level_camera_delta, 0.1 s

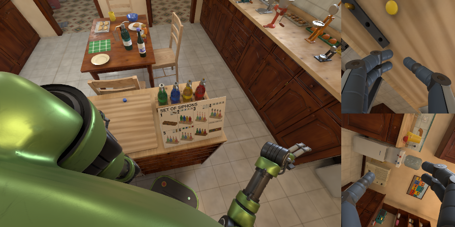R 607 636 165, 94 24 25, 12 -91 41, 80, tips 0 -49 145, 12 47 146, -12 48 146. L -415 745 351, -6 99 -10, 52 11 84, 17, tips 0 18 146, 12 -17 147, -12 -17 147. Base. Camera 885, 0 85 53, 100 0 0

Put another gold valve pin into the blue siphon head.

R500500500500500500501t500499500i500500500m500501500 L438522465500496500500t500500501i500500499m500499500 B500500500
